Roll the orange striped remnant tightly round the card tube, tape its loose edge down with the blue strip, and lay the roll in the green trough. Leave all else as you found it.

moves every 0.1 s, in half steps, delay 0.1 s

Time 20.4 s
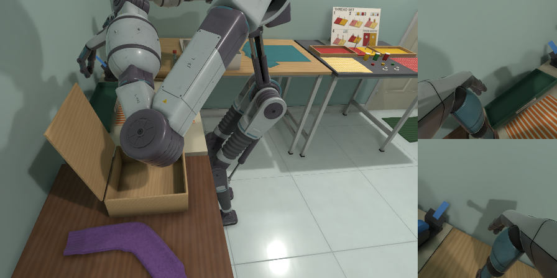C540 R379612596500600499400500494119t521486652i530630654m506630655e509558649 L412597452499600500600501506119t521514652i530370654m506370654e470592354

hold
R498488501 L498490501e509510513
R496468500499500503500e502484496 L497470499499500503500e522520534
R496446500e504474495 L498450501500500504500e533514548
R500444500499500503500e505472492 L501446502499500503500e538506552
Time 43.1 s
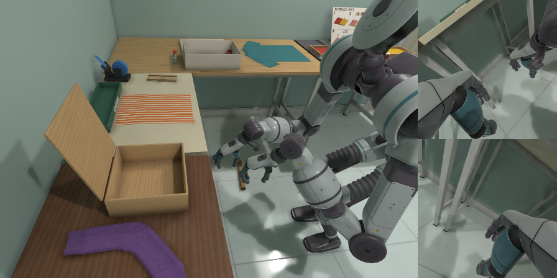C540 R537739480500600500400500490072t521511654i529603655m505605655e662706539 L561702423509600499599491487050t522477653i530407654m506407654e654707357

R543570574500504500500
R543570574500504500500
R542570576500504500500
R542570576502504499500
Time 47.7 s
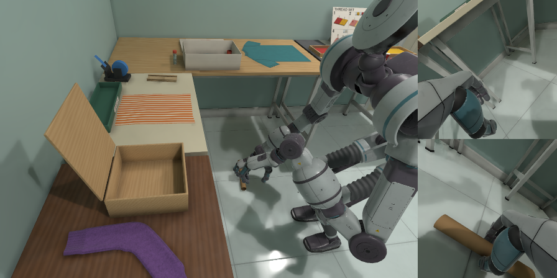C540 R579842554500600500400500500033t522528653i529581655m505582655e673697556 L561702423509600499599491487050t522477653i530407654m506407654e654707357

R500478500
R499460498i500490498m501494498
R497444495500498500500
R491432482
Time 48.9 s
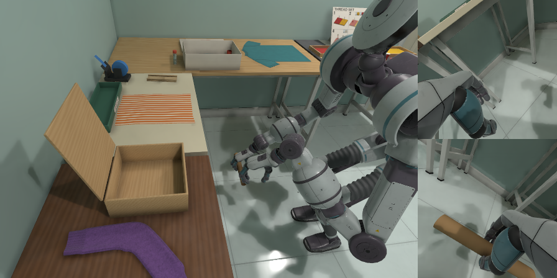C540 R567801533500600501400500490032t522529653i530581655m506581655e687688563 L561702423509600499599491487050t522477653i530407654m506407654e654707357

R466420436497494499500
R463422436
R464426433500498500500
R461426432
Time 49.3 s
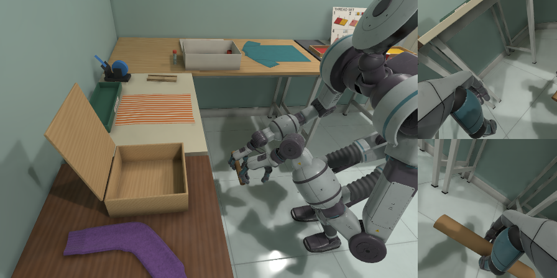C540 R560785520500600501401500488032t522529653i530581655m506581654e685689563 L561702423509600499599491487050t522477653i530407654m506407654e654707357

R461426432
R461424432
R461424432
R463426431
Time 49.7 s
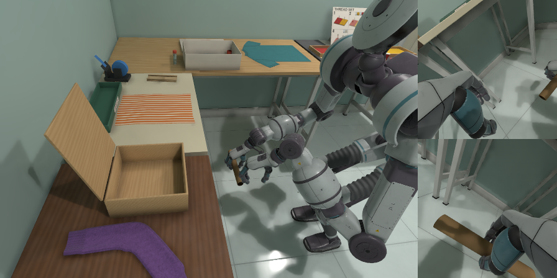C540 R552769506500600501401500487032t522529653i530581655m506581654e680694557 L561702423509600498599491487050t522477653i530407654m506407654e654707357

R463426431
R464426433e453526471
R461424432
R461424432
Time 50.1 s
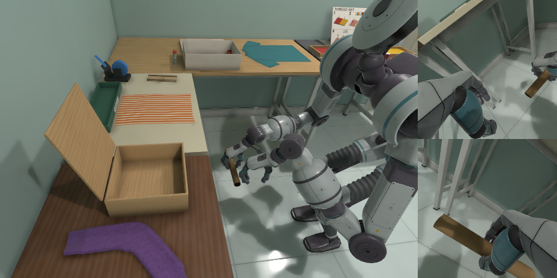C540 R543752490500600501401500487032t522529653i530581655m506581654e671700551 L561702423509600498599491487050t522477653i530407654m506407654e654708357

R461424432
R463426431
R463426431
R464426433
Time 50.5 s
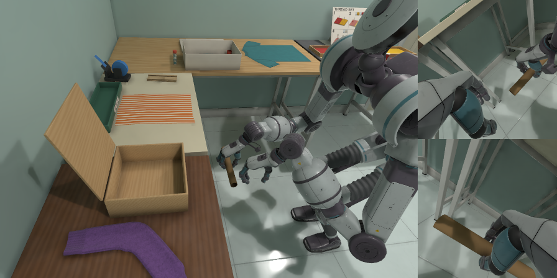C540 R536738478500600500401500487032t522529653i530581655m506581654e658706541 L561702423509600498599491487050t522477653i530407654m506407654e654708357

R462424434
R463428436
R465434439
R474450452
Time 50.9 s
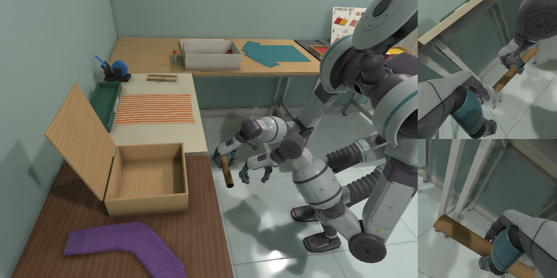C540 R529724464500600500401500487032t522529653i530581655m506581654e644709529 L561702423509600498599491487050t522477653i530407654m506407654e654708357

R483466470
R493484485
R497494495
hold
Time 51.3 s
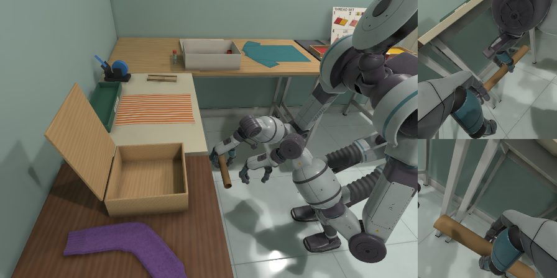C540 R526719460500600500401500487032t522529653i530581655m506581654e639710525 L561702423509600499599491487050t522477653i530407654m506407654e654708357

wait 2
R500494500 L500496500
R500488500e502488499 L500488500e505492508
R500478500t502515497m500495499e506478494 L500478500e510482512
R500470500e508470490 L500470500e510472512
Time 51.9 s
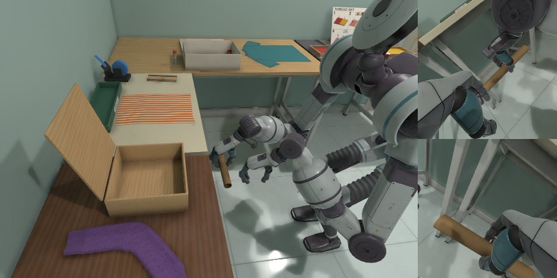C540 R526717460500600500401500487032t522529653i530581655m506581655e639708524 L560701423509600499599491487050t522477653i530407654m506407654e655706359

R500466500e508466490 L500466500e509466511
R498458501e506460491 L499460498e508460509
R500452500e505456490 L500454500e507458510
R500446500501500502500e502456489 L500446500e502456511
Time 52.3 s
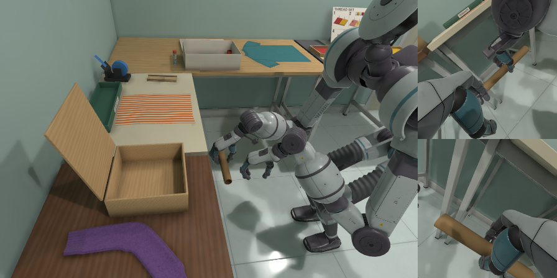C540 R526709460500600500401500487032t522529653i530581655m506581655e640700522 L560693423509600499599491487050t522477653i530407654m506407654e656698361

R500444500e501456490 L498442501e498456511
R500448500e501456494 L498450501e502456506
R500452500e501456494 L500454500500500500500e503456505
R500456500e501458494 L500456500e505458504
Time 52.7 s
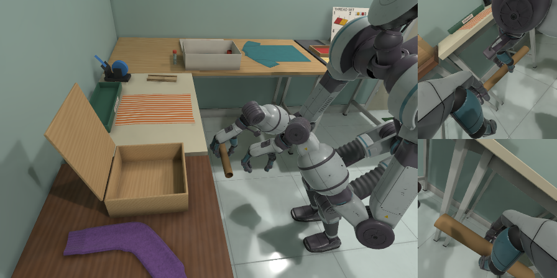C540 R526698460499600501401499487032t522529653i530581655m506581655e640690521 L560682423509600499599491487050t522477653i530407654m506407654e656689363

R499456498e501458494 L500454500e502458503
R499456498e501458494 L500456500e502458503
R500454500e501458494 L499454498e500458504
R500456500e502458496 L500456500e502458503
